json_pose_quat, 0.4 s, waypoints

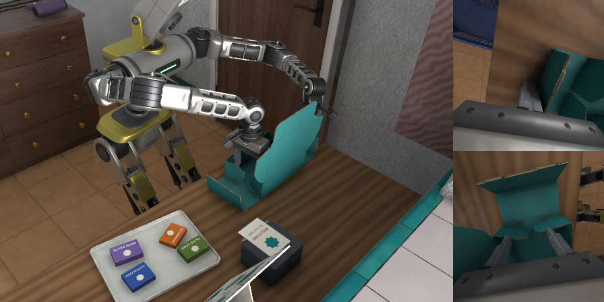R 493 -60 79, 2 0 -100, -100 6 -2, 72. L 508 255 14, 0 -17 -98, -6 -98 17, 0. Base. Camera 1043 -920 928, -47 64 -61, 79 61 3
{"right": {"position": [0.493, -0.060, 0.079], "rotation": [0.008, -0.687, 0.726, -0.005], "gripper": 0.072}, "left": {"position": [0.508, 0.255, 0.014], "rotation": [0.088, 0.996, -0.028, 0.002], "gripper": 0.000}, "base": [0.000, 0.000, 0.000]}

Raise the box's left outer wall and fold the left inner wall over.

{"right": {"position": [0.489, -0.060, 0.061], "rotation": [-0.001, -0.688, 0.725, 0.001], "gripper": 0.074}, "left": {"position": [0.512, 0.243, 0.013], "rotation": [0.088, 0.995, -0.039, 0.001]}}
